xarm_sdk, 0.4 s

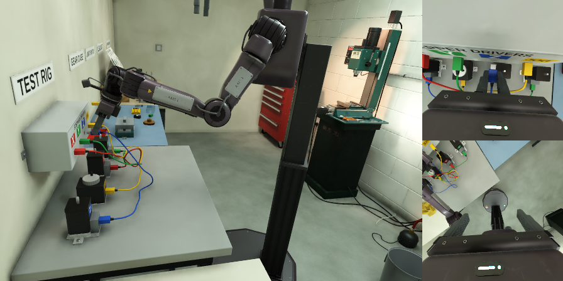R 375 24 644, 0 0 -100, 0 -100 0, 110. L 603 433 210, 36 22 -91, 51 -86 0, 18. Base. Camera -16 1174 559, 23 -90 -37, -95 -28 8
right.set_servo_cartesian([375.4, 23.9, 644.0, 179.9, 0.1, 0.0])
right.set_gripper_position(850)
left.set_servo_cartesian([603.4, 433.2, 210.5, -179.7, -25.0, 30.3])
left.set_gripper_position(137)
base.move(0.0, 0.0, 0.0)

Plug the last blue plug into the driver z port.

right.set_servo_cartesian([375.4, 23.7, 643.9, 179.9, 0.2, 0.0])
left.set_servo_cartesian([614.6, 439.0, 211.0, -179.9, -25.2, 30.3])
left.set_gripper_position(0)
base.move(-0.2, -0.1, 0.0)
